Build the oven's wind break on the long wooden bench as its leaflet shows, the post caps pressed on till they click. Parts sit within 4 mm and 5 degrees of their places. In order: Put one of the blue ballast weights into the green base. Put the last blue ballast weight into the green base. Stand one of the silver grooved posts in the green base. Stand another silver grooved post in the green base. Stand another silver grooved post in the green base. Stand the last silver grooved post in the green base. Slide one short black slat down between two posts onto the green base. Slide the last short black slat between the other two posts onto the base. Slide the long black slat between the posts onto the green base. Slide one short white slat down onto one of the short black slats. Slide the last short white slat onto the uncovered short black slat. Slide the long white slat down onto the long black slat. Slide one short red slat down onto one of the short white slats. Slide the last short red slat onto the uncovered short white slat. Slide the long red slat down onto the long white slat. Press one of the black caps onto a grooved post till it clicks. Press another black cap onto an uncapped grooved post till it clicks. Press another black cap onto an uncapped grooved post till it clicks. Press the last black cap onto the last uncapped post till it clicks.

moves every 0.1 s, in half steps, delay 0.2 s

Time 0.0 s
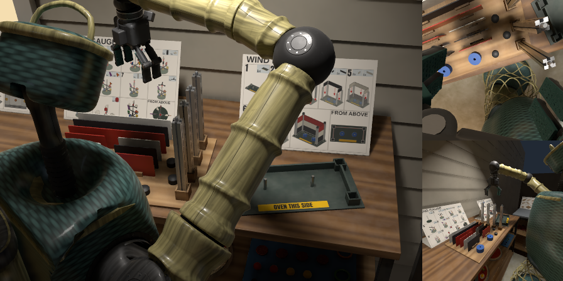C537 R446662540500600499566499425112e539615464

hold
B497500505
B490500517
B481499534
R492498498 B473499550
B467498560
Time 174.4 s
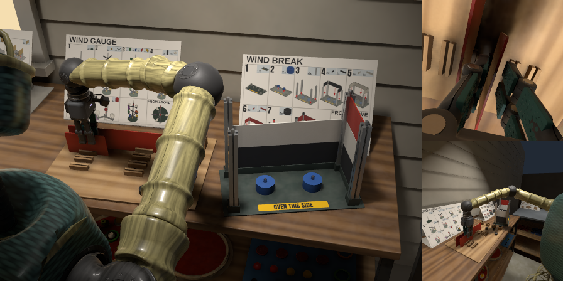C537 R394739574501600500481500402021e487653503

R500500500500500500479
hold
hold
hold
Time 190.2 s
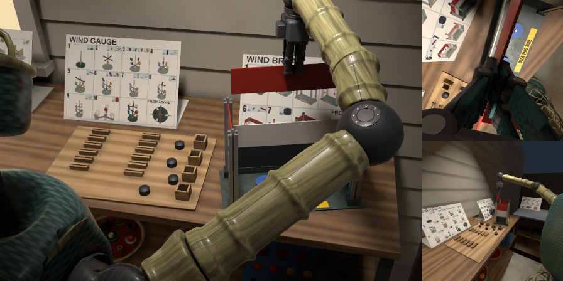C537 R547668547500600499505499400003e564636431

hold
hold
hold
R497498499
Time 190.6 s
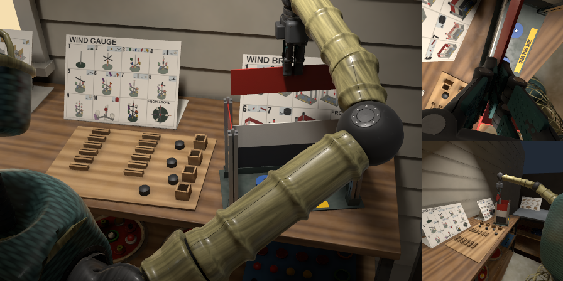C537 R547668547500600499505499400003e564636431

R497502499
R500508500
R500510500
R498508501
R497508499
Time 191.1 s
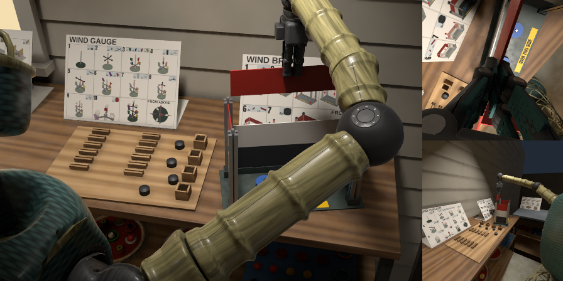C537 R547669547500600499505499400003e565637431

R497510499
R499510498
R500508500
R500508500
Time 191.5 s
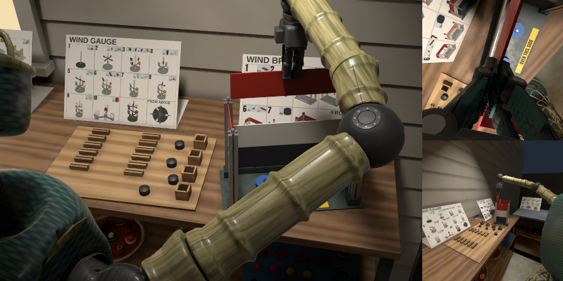C537 R547671547500600499505499400003e565637431

R497506499
R497502499
hold
hold
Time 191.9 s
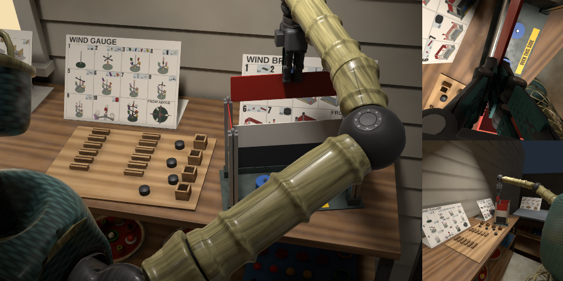C537 R547673547500600499505499400003e566638431

R500510500
R500524500
R500544500
R498554501
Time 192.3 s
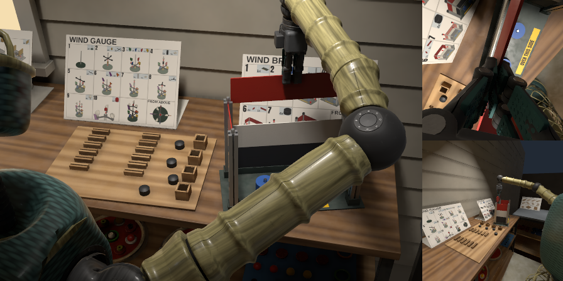C537 R547676547500600499505499400003e566639430

R497548499
R497536499
R499530498
R499528498
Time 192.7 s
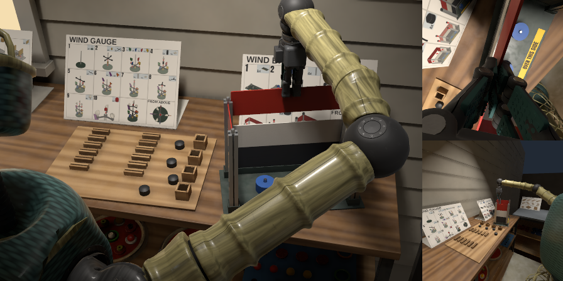C537 R547686547500600499505499400003e568643430

R500524500
R500520500
hold
R497502499
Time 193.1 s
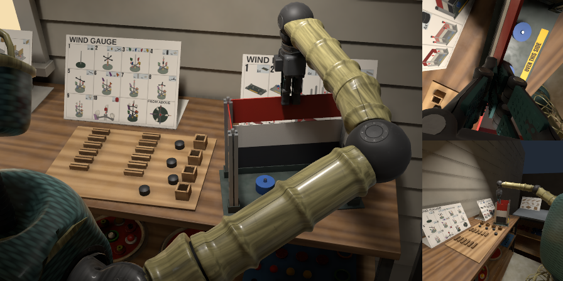C537 R547693547500600499505499400003e569645430

hold
hold
R498500501500500500510
hold
hold
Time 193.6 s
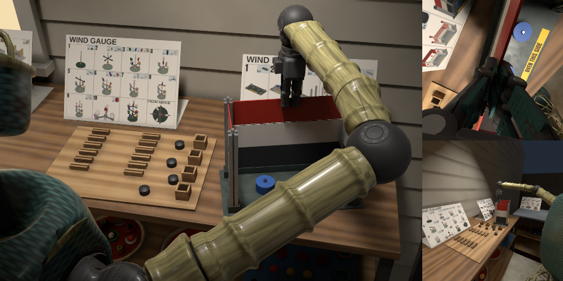C537 R547693547500600499505499400003e569646429

hold
hold
hold
R499486498
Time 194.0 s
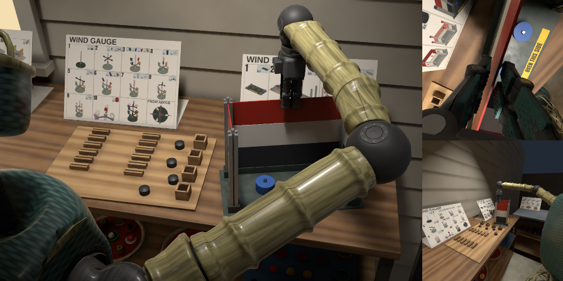C537 R547693547500600499505499400016e569646430

R497468499
R493440500
R483422497500500500534
R449436488e488474503
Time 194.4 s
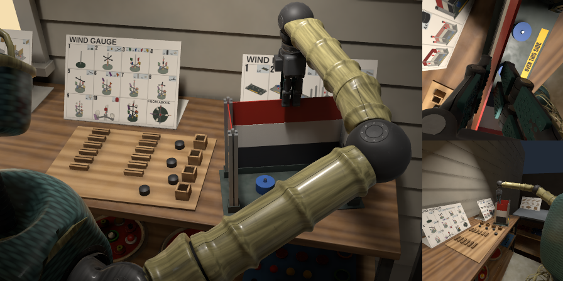C537 R547687547500600499505499400016e568643430

R413466481
R393490480
R387500479
R386504477
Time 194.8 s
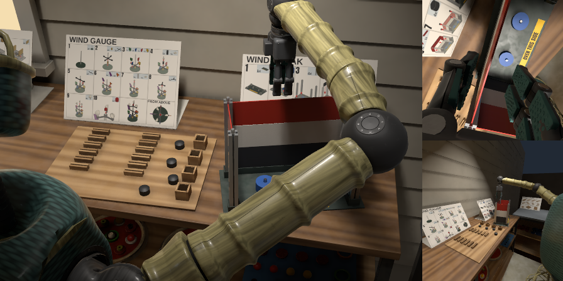C537 R534678545500600499505499400050e566638430

R385500476
R386496477
R386498477
R393520480e483494528
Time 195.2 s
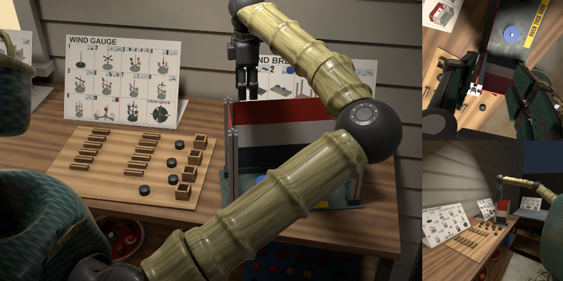C537 R511678540501600499505499400050e562633433

R401546482
R414570483
R420580484
R421584483
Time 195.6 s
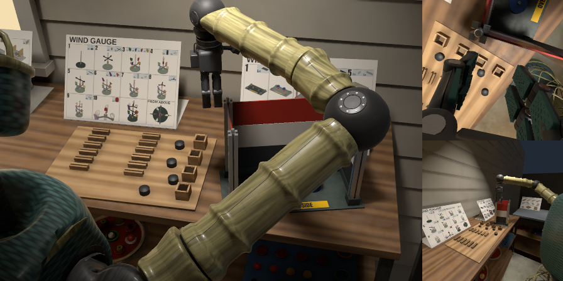C537 R489684536501600499505499400050e559632439

R422584484
R423584486
R423582486
R424582483e479526548
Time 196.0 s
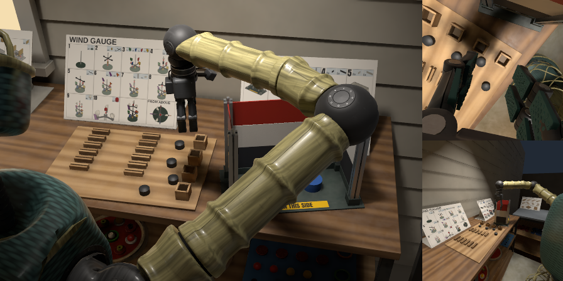C537 R472702532501600499505499400050e555636448

R424584483e477530552
R425582485e471528553
R425580485e466524554
R431576486e465526552
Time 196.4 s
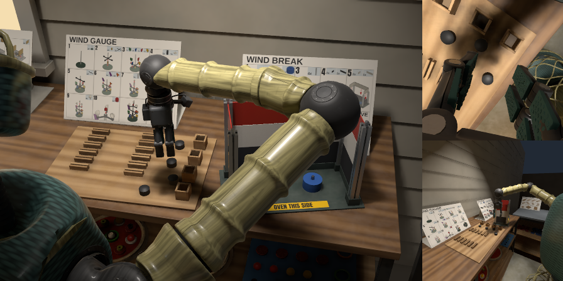C537 R456720529501600499505499400050e549641459

R442570488e469528547
R464554493
R485538496
R497518499
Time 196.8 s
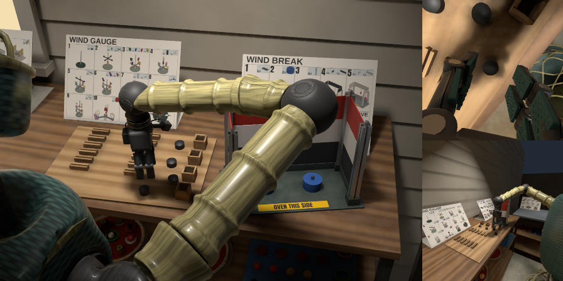C537 R442737526501600499505499400050e542646469

hold
hold
hold
R499512498
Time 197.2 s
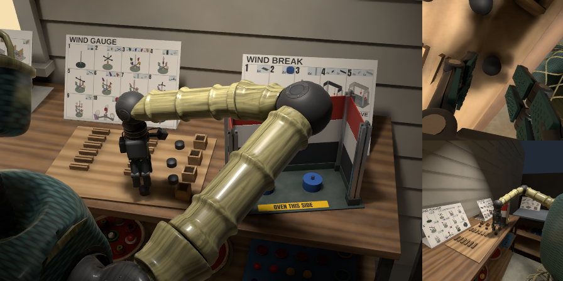C537 R441739526500600499505499400050e542648470

R499528498
R500544500
R500550500
R500546500
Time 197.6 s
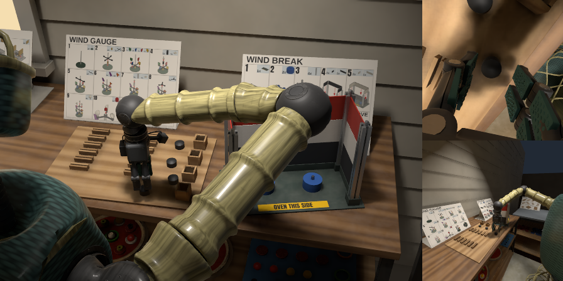C537 R441746526500600499505499400050e542650471

R500532500
R500516500
hold
R500500500
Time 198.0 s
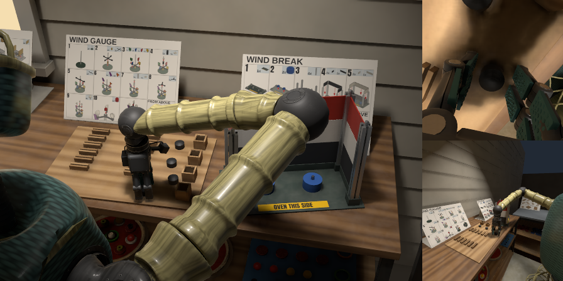C537 R441752526500600499505499400050e542654473

R500500500502500499460
R500500500500500500460
R500500500500500500460
R500500500500500500490
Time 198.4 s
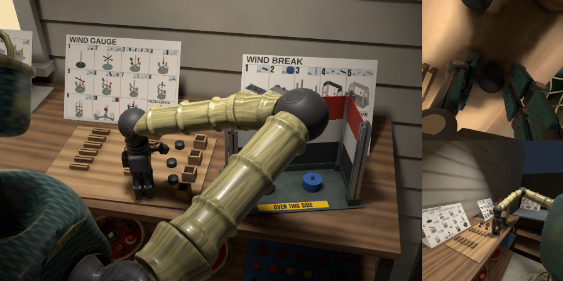C537 R441752526500600499505499400029e542654473

R500500500500500500490
R498500501500500500490
hold
hold
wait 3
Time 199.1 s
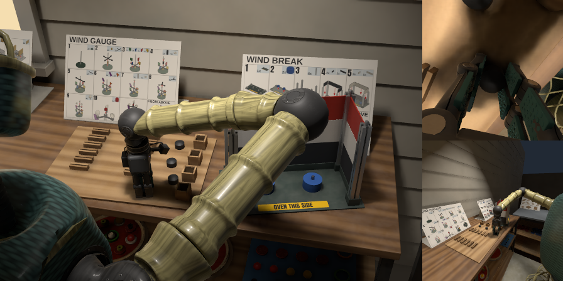C537 R441752526500600499505499400029e542654473

R502486499
R504472499
R518448502
R535432506e526474463
R550418507e536472452
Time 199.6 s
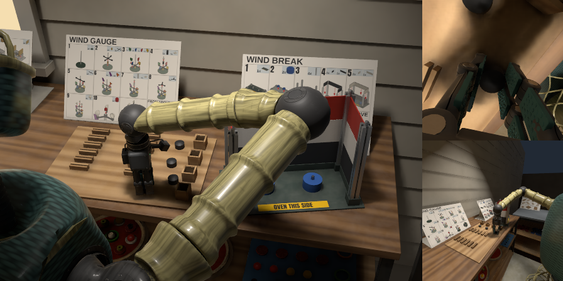C537 R443746526500600499505499400029e543651470

R562414509
R565414512
R565414512
R565414512
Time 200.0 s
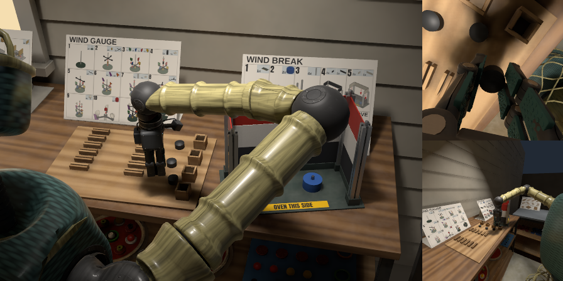C537 R455728528500600499505499400029e551644459

R564412510
R567414511
R567414511
R565414512e517482457
